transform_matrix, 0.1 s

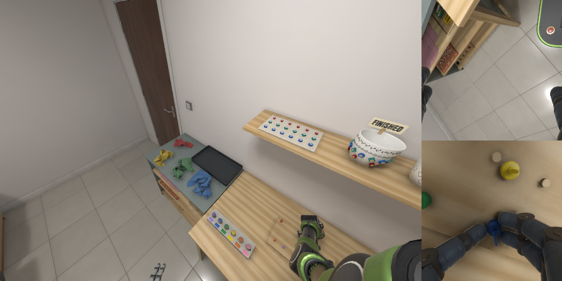R 367 -601 807, 1 4 -100, 22 98 4, 12, tips 0 -14 143, 12 15 146, -12 16 146. L 166 212 1011, 48 -5 -88, -87 8 -48, 126, tips 0 75 145, 12 -74 147, -12 -74 147. Base. Camera 114 -2 1845, 76 -3 -65, -4 -100 0
right matrix: -0.976 0.218 0.011 0.367 0.218 0.975 0.041 -0.601 -0.002 0.042 -0.999 0.807; gripper: 0.012; thumb: 0.000 -0.014 0.143; index: 0.012 0.015 0.146; middle: -0.012 0.016 0.146
left matrix: -0.090 -0.873 0.479 0.166 -0.996 0.078 -0.046 0.212 0.003 -0.481 -0.877 1.011; gripper: 0.126; thumb: 0.000 0.075 0.145; index: 0.012 -0.074 0.147; middle: -0.012 -0.074 0.147
base: 0.000 0.000 0.000

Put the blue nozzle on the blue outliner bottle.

right matrix: -0.976 0.217 0.011 0.366 0.218 0.975 0.048 -0.600 0.000 0.049 -0.999 0.803; gripper: 0.028; thumb: 0.000 -0.025 0.148; index: 0.012 0.021 0.148; middle: -0.012 0.020 0.148
left matrix: -0.090 -0.874 0.478 0.166 -0.996 0.078 -0.046 0.212 0.003 -0.480 -0.877 1.011
